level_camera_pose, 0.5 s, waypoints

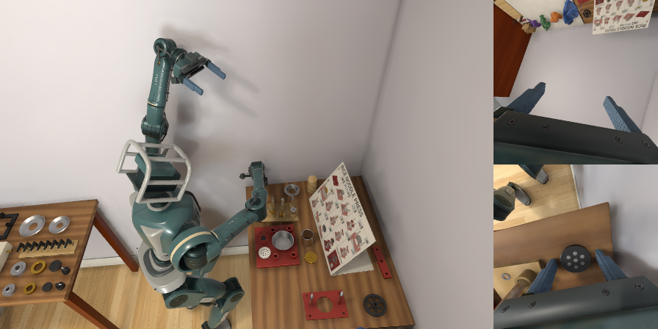R -71 1416 1084, 0 100 0, -3 0 100, 72. L -183 616 947, 74 39 -55, 56 10 82, 110. Base. Camera 2212, -8 73 67, 99 10 0
R482854521500600500497500600072 L454654487574539445556510582110 B500500500

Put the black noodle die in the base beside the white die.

R482854521500600500497500600033
